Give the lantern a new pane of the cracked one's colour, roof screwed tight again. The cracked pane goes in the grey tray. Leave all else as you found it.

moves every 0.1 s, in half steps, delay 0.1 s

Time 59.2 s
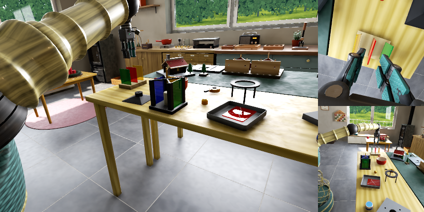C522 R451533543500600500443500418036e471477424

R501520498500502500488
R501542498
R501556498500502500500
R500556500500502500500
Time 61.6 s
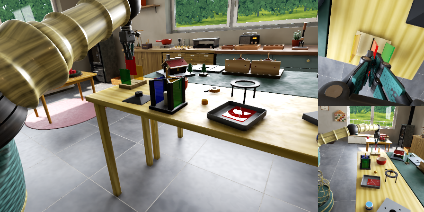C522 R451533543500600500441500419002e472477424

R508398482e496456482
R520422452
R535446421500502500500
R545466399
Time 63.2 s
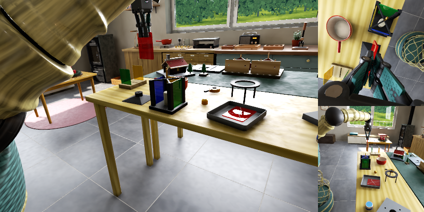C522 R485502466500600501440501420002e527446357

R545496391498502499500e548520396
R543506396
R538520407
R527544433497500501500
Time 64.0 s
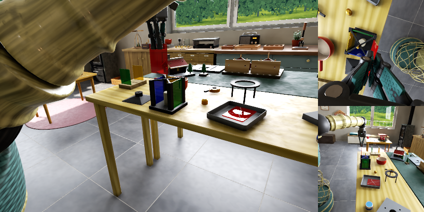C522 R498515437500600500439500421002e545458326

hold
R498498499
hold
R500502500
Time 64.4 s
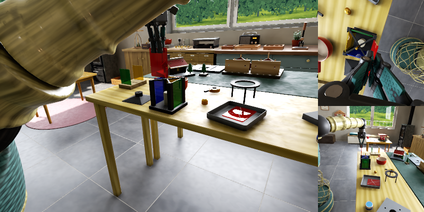C522 R498516437500600500439500421002e545458326

R498510499
R499520497
R499522497
R500520500
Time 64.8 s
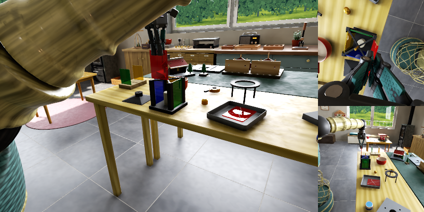C522 R498519436500600500439500421002e545459326

R498516499
R498514499
R498508499
hold
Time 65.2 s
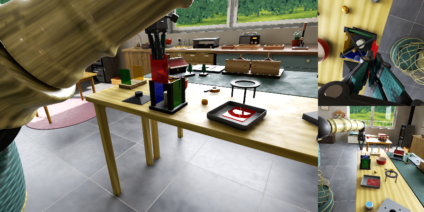C522 R498522436500600500439500421002e546460326

hold
hold
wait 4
R497514501
R497532501
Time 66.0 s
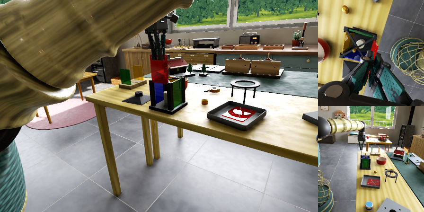C522 R498522436500600500439500421002e546460326

R498546499
R500552500e511522506
R498554499e513528506
R498556499e508522507
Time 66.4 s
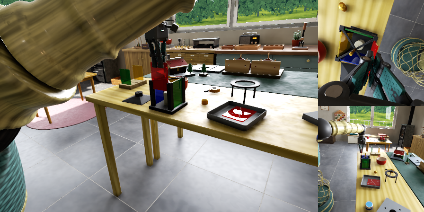C522 R498533436500600500439500421002e548464328

R498556499e506516506
R498552499e506516508
R498544499
R498536499
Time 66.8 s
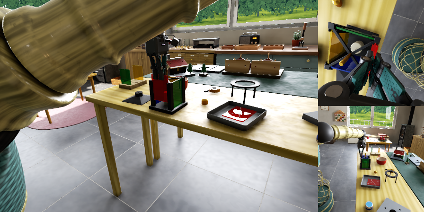C522 R498543436500600500439500421002e549467329

R498528499
R498520499
hold
R498504499
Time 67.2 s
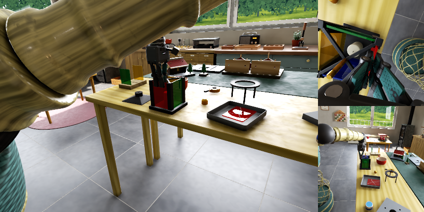C522 R498550437500600500439500421002e549469330

hold
hold
R498504499500500500510
R498504499500500500503
R498492499
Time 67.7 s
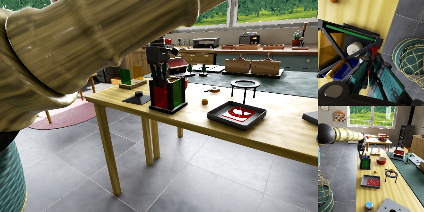C522 R498551436500600500439500421016e549469330

R500470500
R500446500e498490489
R497430501
R497422501
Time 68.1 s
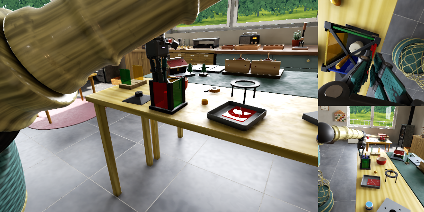C522 R498541436500600500439500421008e548466328

R496416505
R485426518e485470514
R471448541e480472542
R457476566
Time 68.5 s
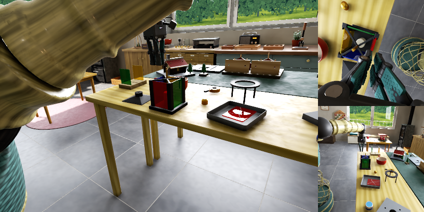C522 R496526439500600500439500421008e546461328

R441490586
R432498595e453472602
R431500599e450482605
R434506596e448488603
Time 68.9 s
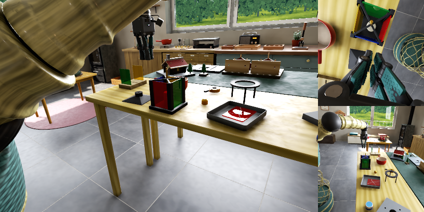C522 R481524460500600499439500421008e534453353

R435516594e448494598
R443540580
R459572558
R478592533e492534548
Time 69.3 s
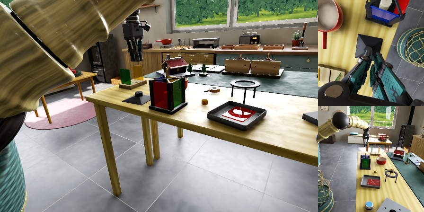C522 R469533476501600499439499421008e524454372

R492600512e507540530
R499590502e511536518
R500564500
R500536500
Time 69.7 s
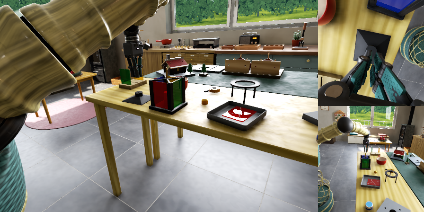C522 R468551478500600499439500421008e525461377

R499514497
hold
hold
R500500500
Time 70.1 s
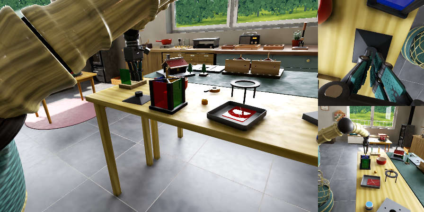C522 R468553478500600500439500421008e525461377

hold
R500500500
hold
R500502500
hold
R500500500
hold
R500502500500500500540
R500518500500496500540
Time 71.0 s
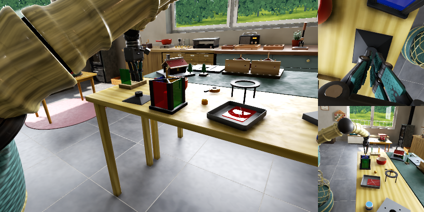C522 R468553478500600500439500421008e525461377

R500536500500490500540
R501548498500486500525e509528510
R501552498500488500500
R500548500500492500500
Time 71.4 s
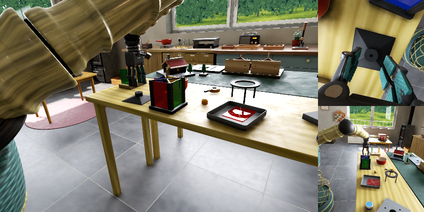C522 R468561478500600500445500416054e526466380

R500542500
R498536499
R498530499
R500516500e506514502
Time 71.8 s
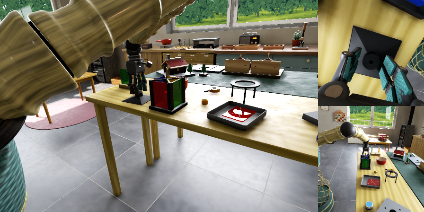C522 R468569478500600500447500415054e526469381

R500504500e507510498
Re503502499
hold
R498500499500500500460
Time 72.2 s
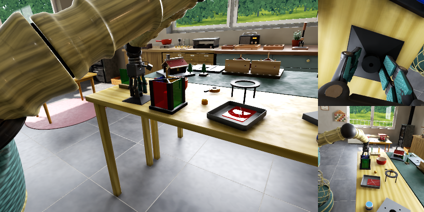C522 R469571478500600500447500415054e527470382

R498500499500500500460
R500500500500500500460
R500500500500500500465
R500496500
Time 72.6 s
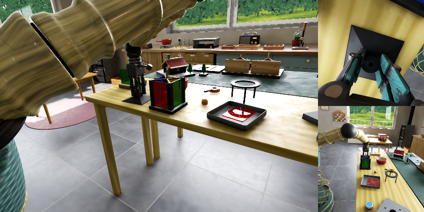C522 R468571478500600500447500415035e527470382

R500478500
R500452500
R497418501e496468480
R497394501500502500500e496460473
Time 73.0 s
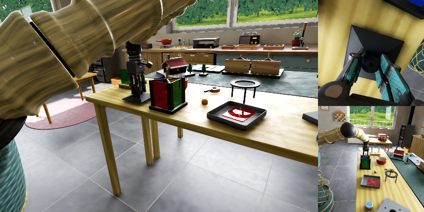C522 R469567478500600500447500415034e526468380

R500380500500504500500e493454472
R500374500500504500500e490450473
R498374499500504500500e487452477
R503380497498504499500e487456475
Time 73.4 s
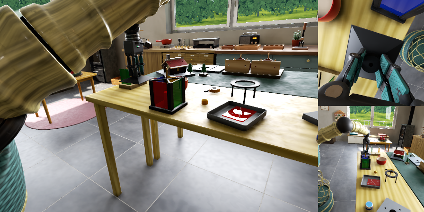C522 R469542478500600500445500416034e525459374

R520402484498504499500e500466464
R539428465500504500500e517480449
R564460441e539496427
R584486425500504500500e552508410
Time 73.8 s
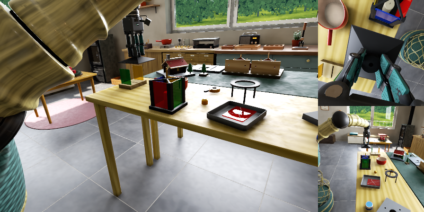C522 R473521474500600500443500418034e526451366

R593498417e556518403
R593500417498504499500e554526402
R590504421e548530407
R579512428498504499500e541530417
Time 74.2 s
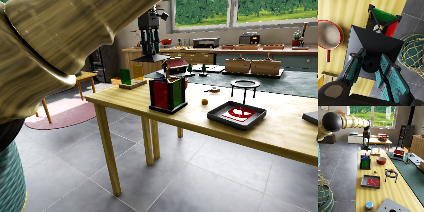C522 R492519458500600501441500419034e538455346

R555524451e529526444
R530530474e517520474
R509522492
hold
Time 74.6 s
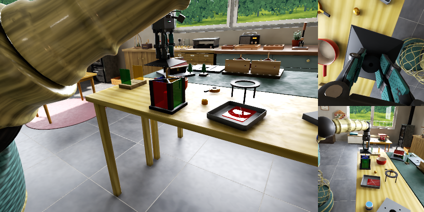C522 R505524447500600500439500421034e545461333

R498498499
hold
R500502500
R500506500
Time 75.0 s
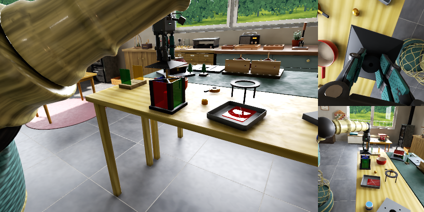C522 R505524446500600500439500421034e545461333

R500512500
R498514499
R498512499
R498506499
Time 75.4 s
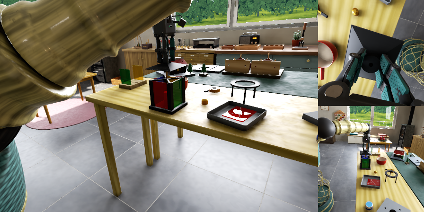C522 R505527446500600500439500421034e545462333

hold
hold
hold
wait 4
R498514499500502500500
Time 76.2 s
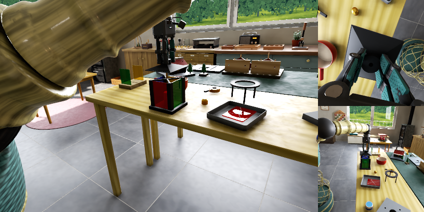C522 R505528446500600500439500421034e545462333

R498532499
R500542500
R499540502e507518504
R498530499e507518504
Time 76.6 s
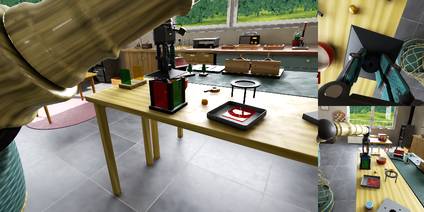C522 R505535446500600500439500421034e546463334

R498520499
R498508499
hold
hold
hold
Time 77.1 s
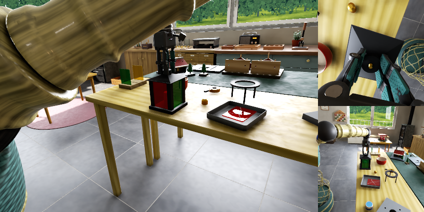C522 R505538446500600500439500421034e547466334

R499502502500500500515
hold
hold
hold
